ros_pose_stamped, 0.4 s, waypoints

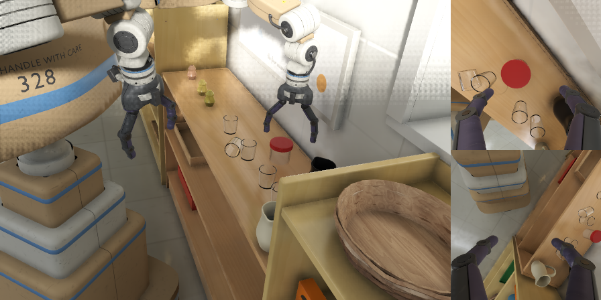R 294 36 229, -4 22 -98, 22 95 21, 93, tips 0 -57 146, 0 53 147. L 479 411 110, 0 0 -100, 100 9 0, 114, tips 0 66 146, 0 -65 147. Camera 734 -549 655, -36 77 -53, 89 45 4
right_pose: {position: {x: 0.2938, y: 0.0358, z: 0.2288}, orientation: {x: -0.107, y: -0.988, z: -0.107, w: 0.030}}
right_gripper: {position: 0.0928}
right_thumb: {thumb_x: 0.0000, thumb_y: -0.0565, thumb_z: 0.1460}
right_index: {index_x: 0.0000, index_y: 0.0529, index_z: 0.1466}
left_pose: {position: {x: 0.4786, y: 0.4115, z: 0.1099}, orientation: {x: -0.676, y: -0.737, z: 0.000, w: 0.001}}
left_gripper: {position: 0.1143}
left_thumb: {thumb_x: 0.0000, thumb_y: 0.0662, thumb_z: 0.1460}
left_index: {index_x: 0.0000, index_y: -0.0646, index_z: 0.1469}

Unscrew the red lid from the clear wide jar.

right_pose: {position: {x: 0.3080, y: 0.0473, z: 0.2085}, orientation: {x: -0.237, y: -0.937, z: -0.238, w: 0.098}}
right_gripper: {position: 0.0811}
right_thumb: {thumb_x: 0.0000, thumb_y: -0.0515, thumb_z: 0.1470}
right_index: {index_x: 0.0000, index_y: 0.0502, index_z: 0.1465}
left_pose: {position: {x: 0.4786, y: 0.4116, z: 0.1097}, orientation: {x: -0.676, y: -0.737, z: 0.000, w: 0.002}}
left_gripper: {position: 0.1074}
left_thumb: {thumb_x: 0.0000, thumb_y: 0.0649, thumb_z: 0.1459}
left_index: {index_x: 0.0000, index_y: -0.0643, index_z: 0.1468}
